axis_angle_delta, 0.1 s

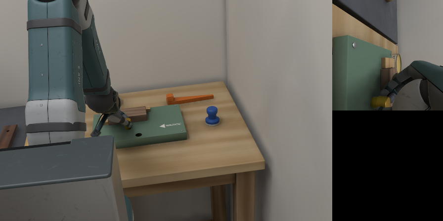R 562 -78 53, 34 -52 -79, 85 53 2, 18, tips 16 30 124, 21 63 126, 4 64 125. Base. Camera -573 -188 700, 88 -1 -48, -6 -99 -9

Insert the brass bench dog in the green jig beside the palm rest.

position: 0.0 0.0 -0.7; rotation: -0.34 -0.10 0.93 0.2; gripper: 0.4; thumb: 0.1 0.5 -0.1; index: 0.0 -0.4 -0.1; middle: 0.0 -0.2 -0.1
base: 0.0 0.0 0.0
